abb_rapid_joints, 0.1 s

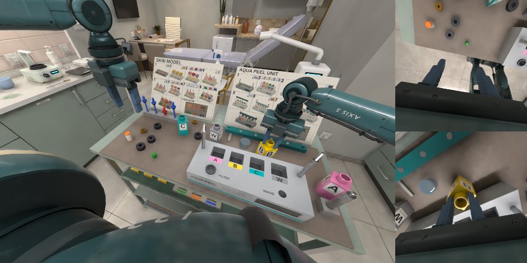R joints 88 26 -88 84 -92 91 -108, 515 -107 107, 0 0 -100, -26 -97 0, 29. L joints -8 121 21 115 122 -87 32, 354 348 263, 0 1 -100, -1 -100 -1, 64. Torso joints 403. Base. Camera 107 30 477, 68 26 -68, 36 -93 0
T_ROB_R: MoveAbsJ [88.0,26.3,-87.7,83.8,-92.0,91.3,-107.5], vmax, fine, tool0;
T_ROB_R: g_MoveTo 29.1;
T_ROB_L: MoveAbsJ [-8.2,120.7,21.0,115.3,121.7,-87.0,31.8], vmax, fine, tool0;
T_ROB_L: g_MoveTo 63.8;
Set_torso [403.4];
Set_base [0.0,0.0,0.0];

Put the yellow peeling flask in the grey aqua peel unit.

T_ROB_R: g_MoveTo 16.5;
